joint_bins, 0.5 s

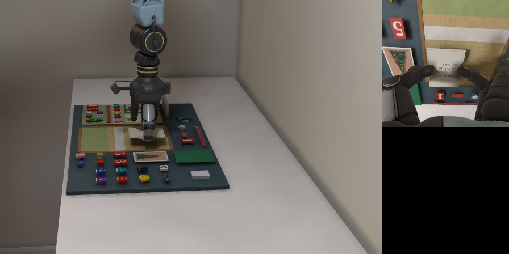R joints -13 75 1 103 1 3 -70, 597 136 894, -1 1 -100, 13 99 1, 52, tips 0 -39 162, 30 118 163, 0 37 166, -30 118 162. Torso joints 902. Camera 249 -1532 1542, 26 90 -34, 96 -27 3

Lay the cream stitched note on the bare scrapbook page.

127 132 127 126 128 125 129 101 128 123 134 128 133 124 128 133 133 128 132 125 128
